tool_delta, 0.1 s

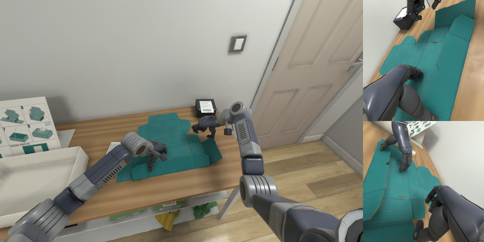R 107 588 507, -13 99 5, -93 -14 34, 29, tips 18 17 107, 16 77 108, 6 44 74, -10 40 66, -22 39 59. L -112 633 390, -6 99 -10, -45 -12 -89, 96, tips 15 14 122, 21 -106 124, 4 -105 126, -13 -107 122, -28 -104 102. Base. Camera 657, 0 69 72, 100 0 0

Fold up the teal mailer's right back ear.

R472526528500500497501t499499500i500500500m500500500l500500500 L498499510499500500500t498494501i500500500m499495500 B500500500
